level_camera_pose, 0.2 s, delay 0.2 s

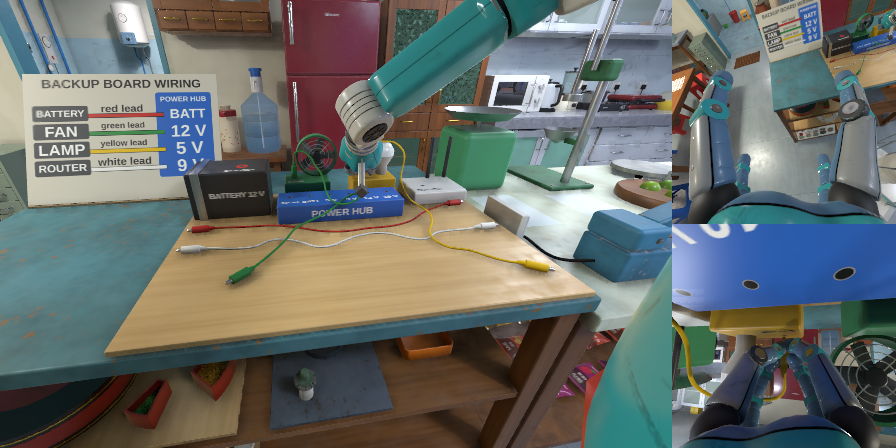R 54 184 617, 5 61 79, -69 -54 47, 5, tips 0 -4 124, 8 0 125, 0 14 123, -15 0 122. L -448 -164 -156, -15 50 85, 82 -42 39, 126, tips 0 73 123, 73 0 123, 0 -73 123, -73 0 123. Base. Head -44 28. Camera 266, 0 47 88, 100 0 0
R513546404505561579431446547005t500500500i500500500m500500500r500500500 L388459211485550585582458539126t500500500i500500500m500500500r500500500 B500500500 E500500

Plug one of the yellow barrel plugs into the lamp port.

R512541402507564576434446552000t500504497i493500497m499485492r513501493 E501500
